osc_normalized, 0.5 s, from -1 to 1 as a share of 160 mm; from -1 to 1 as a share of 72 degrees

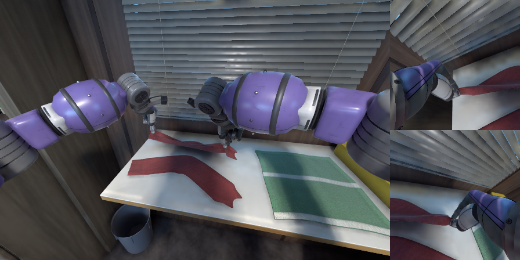R 630 -9 933, 0 0 -100, 78 -62 0, 0, tips 16 41 123, 17 55 125, 6 45 63, -10 42 56. L 675 291 932, 0 0 -100, -94 -33 0, 0, tips 15 -40 124, 16 -55 125, 7 -44 68, -10 -41 60. Base. Head 12 30. Camera 203 18 1230, 85 17 -50, 20 -98 0

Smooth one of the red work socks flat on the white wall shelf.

[-0.069, -0.019, 0.191, 0.001, -0.004, 0.021, 1.00, -0.005, -0.013, 0.008, -0.004, 0.007, 0.004, 0.000, 0.000, 0.000, 0.000, 0.000, 0.000, -0.108, -0.013, 0.199, 0.000, -0.002, 0.015, 0.99, 0.000, 0.000, 0.000, -0.001, -0.007, 0.006, 0.000, 0.001, 0.016, 0.000, 0.004, 0.017, 0.000, 0.000, 0.000, 0.000, 0.000]
